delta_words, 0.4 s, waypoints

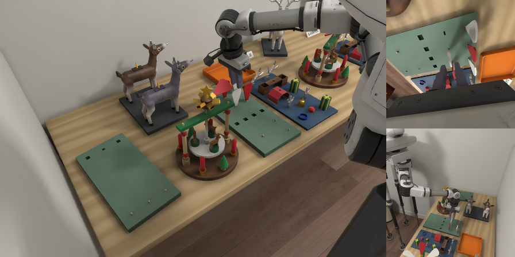R 129 555 838, 18 98 10, -57 2 82, 20. Base. Camera 679, -3 67 74, 100 4 0

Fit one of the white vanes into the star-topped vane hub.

R right 2 down 51 near 1 tipright 1 B500500500
